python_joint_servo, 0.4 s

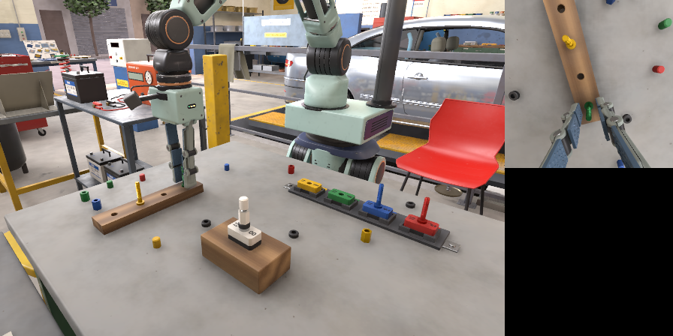R joints -9 38 -14 91 11 52 -9, 571 -9 926, 0 0 -100, 0 -100 0, 27. Torso joints 359. Base. Camera 917 512 1201, -67 -63 -39, -68 73 -1
arm.servo_j([-0.151, 0.669, -0.238, 1.589, 0.188, 0.906, -0.155])
arm.gripper.move(0.027)
torso.move(0.359)
base.move(0.000, 0.000, 0.000)

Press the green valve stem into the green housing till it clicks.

arm.gripper.move(0.000)
